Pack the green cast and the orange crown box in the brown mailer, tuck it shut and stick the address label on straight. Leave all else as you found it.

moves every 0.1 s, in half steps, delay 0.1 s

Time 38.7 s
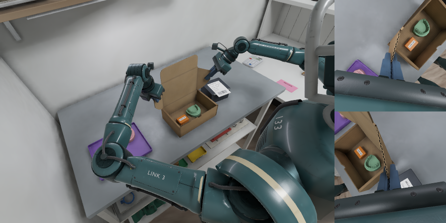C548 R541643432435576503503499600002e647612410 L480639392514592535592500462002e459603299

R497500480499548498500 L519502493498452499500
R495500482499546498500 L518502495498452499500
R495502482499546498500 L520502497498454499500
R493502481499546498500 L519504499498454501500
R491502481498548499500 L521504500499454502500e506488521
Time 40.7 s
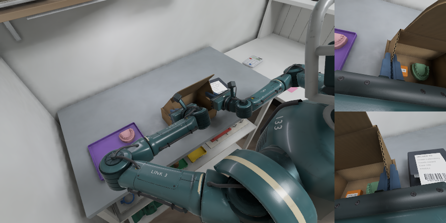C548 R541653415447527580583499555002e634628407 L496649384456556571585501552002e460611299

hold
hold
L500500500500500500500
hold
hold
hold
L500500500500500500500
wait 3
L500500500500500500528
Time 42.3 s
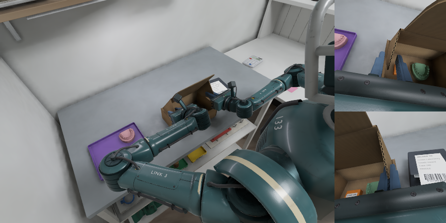C548 R541652415447528580583499556002e634628408 L497649384456556571585501552030e460612299

hold
hold
L505498491496502501534
L512492481494502500500
L512480472491508502500
L509466469487516502500
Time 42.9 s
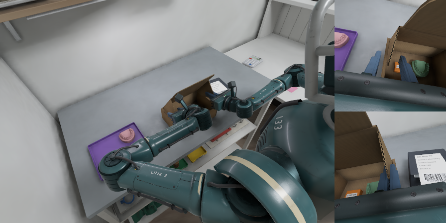C548 R541652415447528580583499556002e634628408 L498647380458558569587503550051e460610298

L500460473480528504500
L492460479474536505500
L487460481469540505500
L484460483467542505500
Re498500499 L484460483467544505500e493448454
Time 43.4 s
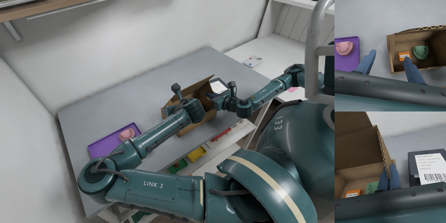C548 R541652415447528580583499556002e634628408 L496636374476573564597516518064e456598286

L482460482467544505500
L484462485469544505500
L486464492469544505500
L488466507467542505500
L491468522467544507500
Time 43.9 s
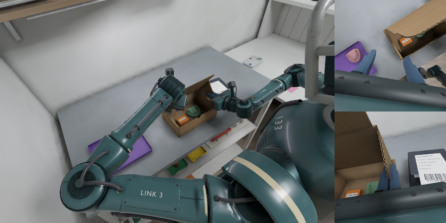C548 R541652415447528580583499556002e634628408 L492626372494588546595520474064e456588283

L494470536467544507500
L496472543469544507500
L494472546469544507500
L494474546469542507500
L494472546469542505500e545466587
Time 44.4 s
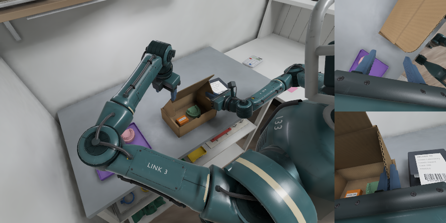C548 R541652415447528580583498556002e634628408 L491619382501598519575512435064e462582303

L496474547471542506500
L508482548475536505500
L525496549480526504500
L547512554488516505500
L566524553
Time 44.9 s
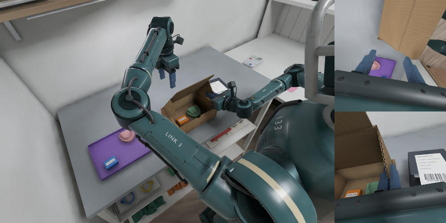C548 R541652415447528580583498556002e634628408 L496616395500600498553498415064e477577325

L568530543
L562526529
L551522505e512506514
L540522485e495502496
L528526471
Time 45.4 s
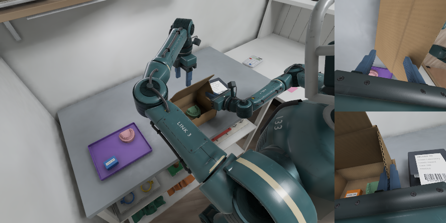C548 R541652415447528580583498556002e634628408 L511622400499600498553499415064e483579332

L524534468
L522544469
L516552474
L509556484
L502558492
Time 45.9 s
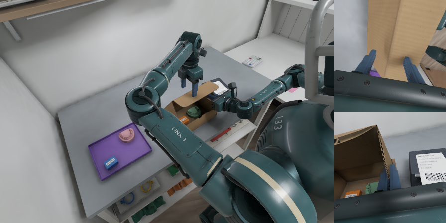C548 R541653414445527579582499557002e634628407 L516633393499600499553499415064e479584329

L494556505
L488552513
L487540517e504516507
L489526516e505506506
R499504502 L493514510
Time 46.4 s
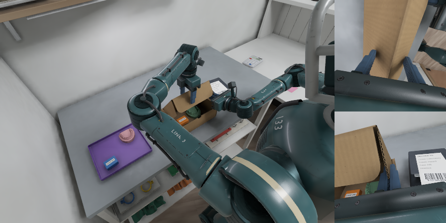C548 R541653415446528580583498556002e634627407 L514642396500600497553498415064e479589330

hold
hold
L498504501500500500500
hold
R500504500499500498520 L498502501500500500490
L497504503502500501490
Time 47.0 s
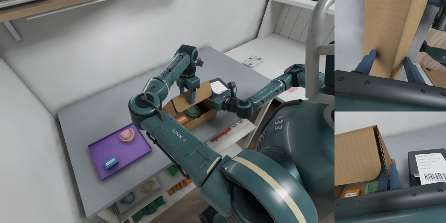C548 R541653415446528579583498556007e634628407 L514643396500600497553498415062e479589330

L498502501500500500490
L498502499500500500492
L498502499500500500495
hold
hold
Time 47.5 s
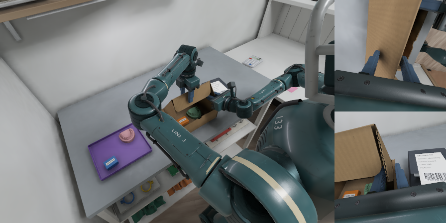C548 R541653415447529579583498556022e634628407 L514643396500600498553498415048e479589330

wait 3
R507496490
R516492475
R530488461501500496500
R538484455504498493500 L501504498499500502500
R544488465508496486500e514492502 L501508496505500506500
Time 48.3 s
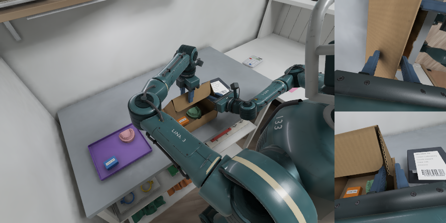C548 R546651407447530579582495557022e636629407 L514643396500600498553499415048e479589330

R543494483513496477500 L504514493510500507500
R542500500518494468500 L506522487519500512500
R543506511519492464500 L508530481525500516500
R542508515520490462500 L508536479528502519500
R538508513520492462500e525470507 L508540479527502521500
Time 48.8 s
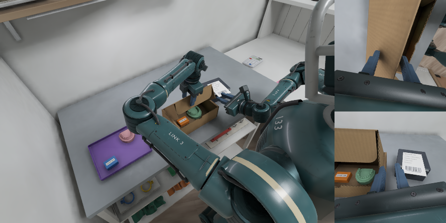C548 R558651406450532580572465559022e643623408 L516647393488598517551521417048e474589325

R531508514520492462500 L506542481529500521500e491500489
R523508513519492464500 L505540485528500519500e495504494
R517510511519492466500 L504538487525500516500
R512510510518492468500 L503536489517500511500
R509510511517492470500 L503528489503500503500
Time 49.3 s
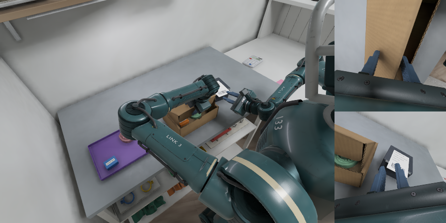C548 R564653409454534582551435555022e645618409 L518656390474587541546549426049e473591323

R509510511518492468500 L503520490489500495500
R510510509518494468500 L500514492475500486500
R510508509518494468500 L500510492468500482500
R510508509515492469500e492482506 L502510494466500480500
R510510509516492467500 L502514494465498479500
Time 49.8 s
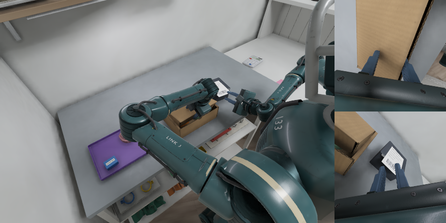C548 R566655411458533584529416547022e644615410 L519658388482594527549533419050e473593324

R507510511518492468500 L502520494465498479500
R507512512518492468500 L502526494461500476500
R504518514515492469500 L502532494459500475500
R502524515515494469500 L502538492457500475500
R498524514514494475500e494512498 L502544492459502477500
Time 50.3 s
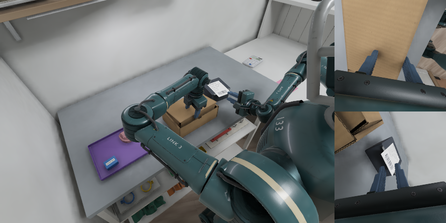C548 R568658413461532586500406534022e641613411 L519658388496600506553507416057e475596326

R497520511510496482500e499514498 L503546490461502478500
R498514508503498489500e501512496 L503540490466502481500
R497504503e502504499 L499520496477500487500
Re498500499
hold
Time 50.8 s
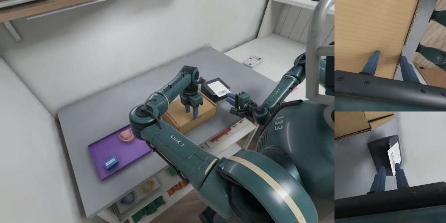C548 R568661415462531587487405528022e641615411 L519661387508599487552485416047e478599329

hold
hold
L499502502500500500500
hold
hold
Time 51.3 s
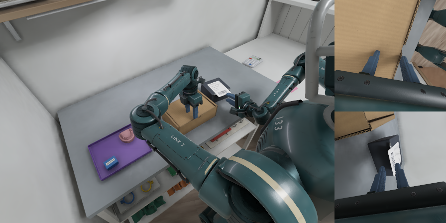C548 R568662415462531587487405529022e641615411 L519661388507599487552485416047e478599329

R500500500
hold
L498508499
R499502502 L499514498497498497500
L497516497495498496500
L497516497
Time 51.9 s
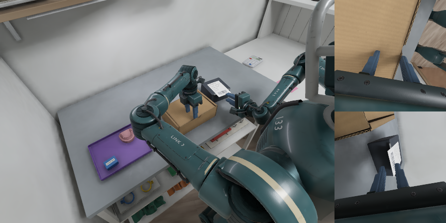C548 R568662416462531587487405529022e641615411 L519661388509599486552483416047e478600329

hold
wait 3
R497504503
hold
hold
hold
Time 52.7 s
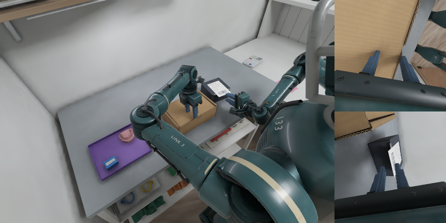C548 R568662416462531587487405529022e641615411 L519661388509599486552483416047e478600329

R498500506500500500496 L497508497
R495500511 L496496499
R492500519 L494478500498500499500
R491500522502500501500 L486462506502500501500
R493500525 L466454515507500504500
R493500525 L446460521510498507500
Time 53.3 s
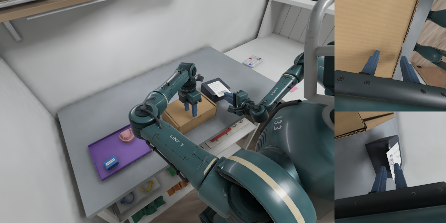C548 R566662420462530587488405528018e642614411 L516655389508599487552485416048e477597328

R494500519 L429468527514498510500
R497500511 L424476530516500511500e486476483
R498502506 L438482525512500508500
L457488518509500505500
L479494508505500504500
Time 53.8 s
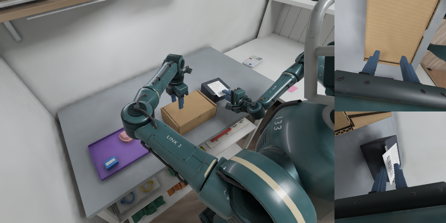C548 R565662423462530587488405528018e642613411 L501649395502600498554497416048e474592325

hold
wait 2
R500500500
hold
R501498498
hold
